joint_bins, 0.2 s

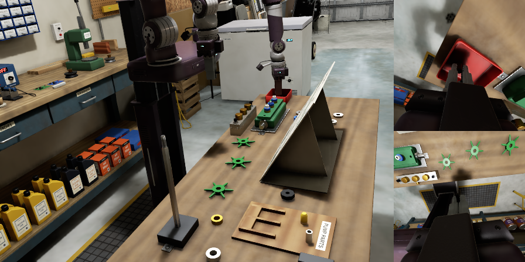R joints 16 -8 25 132 0 31 -20, 279 -249 1078, 0 0 -100, 8 -100 0, 5. L joints 22 38 44 92 1 5 0, 356 309 837, 0 0 -100, 38 -92 0, 13. Torso joints 794. Base. Camera 777 -1276 1385, -45 80 -40, 89 45 -11

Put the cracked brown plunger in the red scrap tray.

128 128 128 128 128 128 128 0 128 129 128 127 129 128 127 0 128 128 128 128
